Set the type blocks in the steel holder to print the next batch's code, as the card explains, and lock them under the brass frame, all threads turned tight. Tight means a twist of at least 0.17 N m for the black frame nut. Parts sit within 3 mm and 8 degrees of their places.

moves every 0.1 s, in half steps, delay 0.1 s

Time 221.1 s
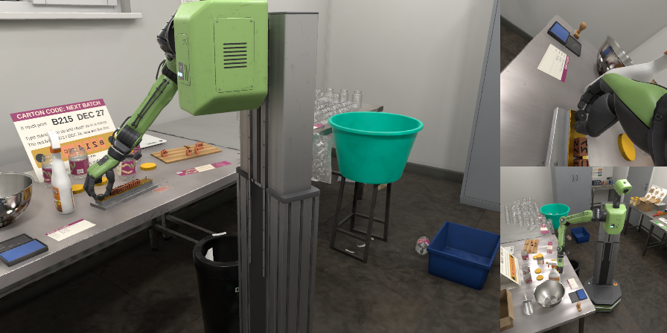C519 R372641582484598509423493436024t514527624i524566625m506566625r490541562e440539612

Rr500500502
hold
Rt500504500i500497500m501497500r500500501
R500500500500504498500t500505500i500496500m501496500
R498500500498510496500i500496500
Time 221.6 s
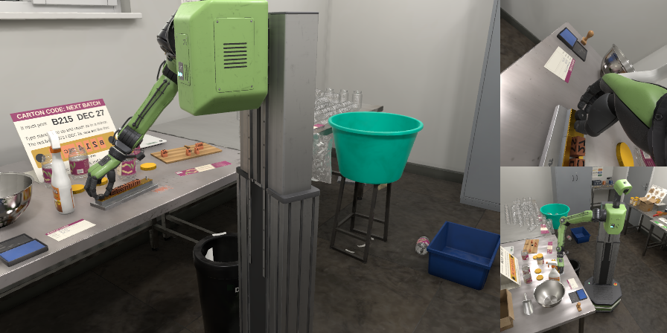C519 R372641582481598509428492431021t515529624i524565625m506565625r490540566e441540612

R498500500493526491500t500501500i500501500m499500500
R496500501488546487500t501507498i499498499m499497499r500500499
R494502501486570486500t502514496i499495499m499494498r500500497
R496500501484586486500t502517495i499492498m500492497
R498498500487594492500t503517495r500500497
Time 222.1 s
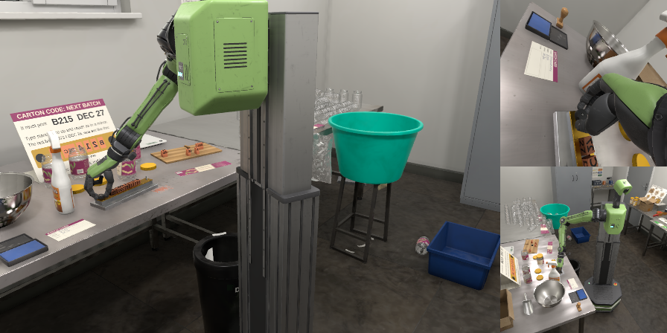C519 R372642582494600505405496468017t514531624i524564625m506563625r490540564e441540612

R498498500490598499500i499491497m500493497r500500497
R500498500497598504500t503517495
R500498498501598506500r500500497
R498498498501598504500i498492498
R498498500501598504500t504517495r500501497
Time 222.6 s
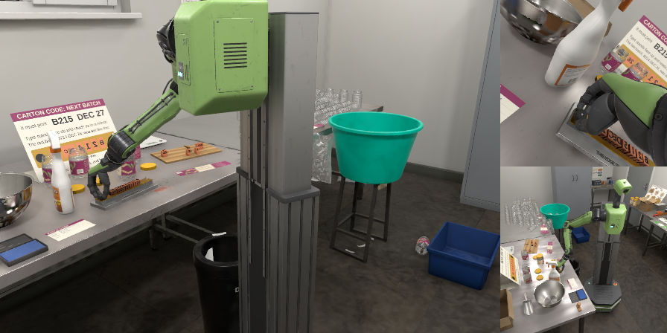C519 R372642582496600502416495554016t514531624i524563625m506563624r490540559e447554606

R498498500501596504500
R498498502499596508500
R500496502498596514500r500501499
R502496502501594520500
R502496502501580522500
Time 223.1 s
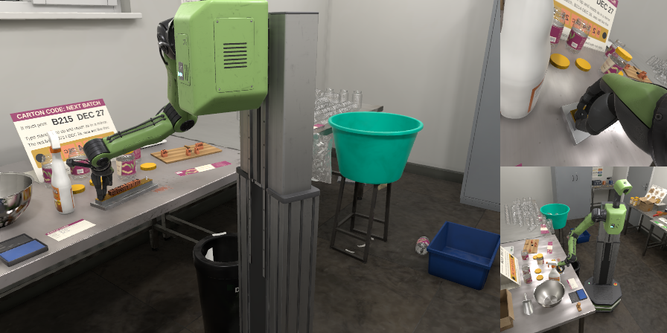C519 R372642581490599505491494599017t514531624i524563626m506563625r490542557e444574588

R502496502503560522500m500493498r500501499
R502496502502534514500
hold
hold
R498498502501490494500t504513496i499493498m500495498
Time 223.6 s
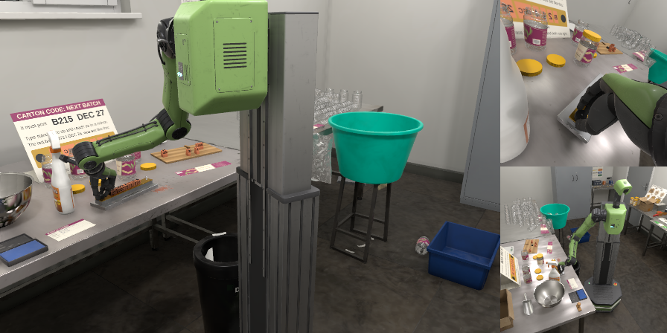C519 R372641581481598511528494596017t514531624i524563626m506562625r490543556e439579581

R499496504500474488500t501505499i500498499m500498499
R497496504500444482500t500499500i500501500m500501500
R497496504501416476500t499499500i500503500m500503500
R496496502503402477500t500498499i500504500m500504500
R498498502504398483500i500503500
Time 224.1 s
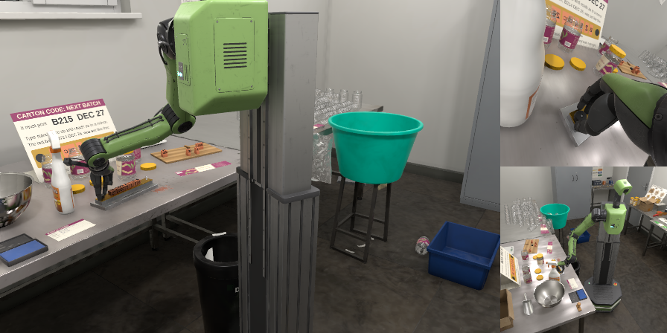C519 R372641582492600506482493598022t514527625i524565625m506564625r490543556e442575587

R500502500503396492500m500501500
R502502500501396494500t499500500
R504502499499396496500t499501500
R502502498497394494500
R502502498499396494500
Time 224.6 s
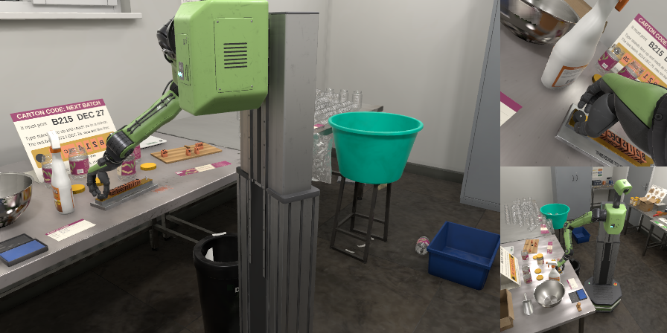C519 R372641582496600502410495542025t514526624i524567625m506566625r490543556e447555605

R502500498505396495500t501500500r500498504
R502502498510398501500t501500500r500499505
R504500499515400508500i500499500r500499506
R506502499516412516500r500499506
R506502499514430518500
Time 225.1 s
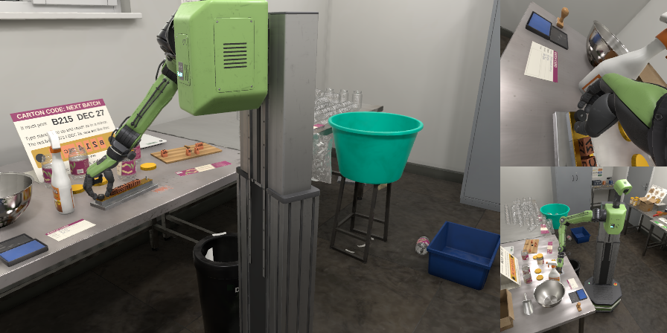C519 R372641582491599507412496452025t515527624i524567625m506566625r490541562e440539612

R504502499510460513500r500499503
R502500500
R500500500500498500500r500500501
hold
R500500500
